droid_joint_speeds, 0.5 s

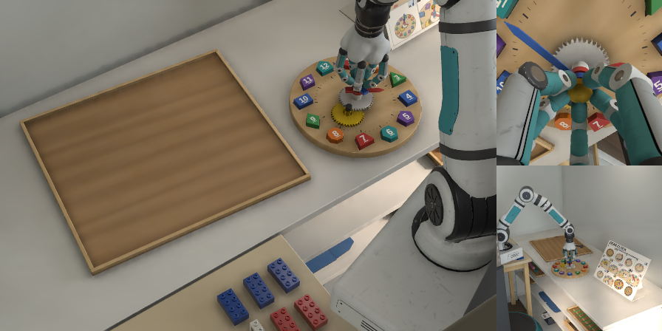R joints 39 29 109 0 41 168, 453 -318 93, 0 0 -100, -89 46 0, 21, tips 0 -18 146, 18 -6 146, 11 16 146, -11 15 146, -17 -6 146. Torso joints 625. Base. Camera -101 772 1316, 38 -48 -79, -77 -64 2

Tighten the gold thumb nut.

[0.00, -0.01, 0.01, 0.00, 0.00, 0.01, 0.82, 0.000, -0.023, 0.009, 0.032, -0.010, 0.015, 0.020, 0.027, 0.014, -0.019, 0.026, 0.014, -0.033, -0.009, 0.015, 0.000, 0.000, 0.000, 0.000]
